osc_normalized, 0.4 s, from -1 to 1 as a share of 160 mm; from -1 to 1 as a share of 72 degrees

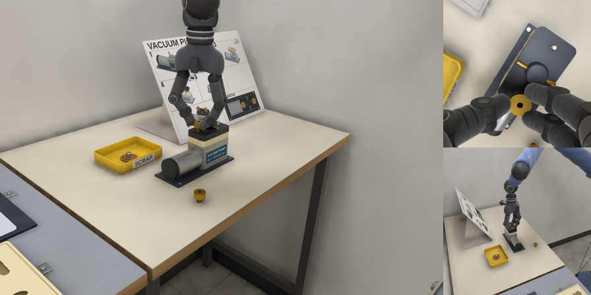R 786 -86 128, 0 0 -100, -71 -70 0, 13, tips 0 -18 175, 15 17 177, -15 16 177. Base. Camera 71 351 444, 74 -53 -42, -56 -83 5

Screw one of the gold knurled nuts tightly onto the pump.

[0.005, -0.010, 0.007, 0.003, -0.001, -0.596, 1.00, 0.000, 0.000, 0.000, 0.000, 0.000, 0.000, 0.000, 0.000, 0.000, 0.000, 0.000, 0.000]
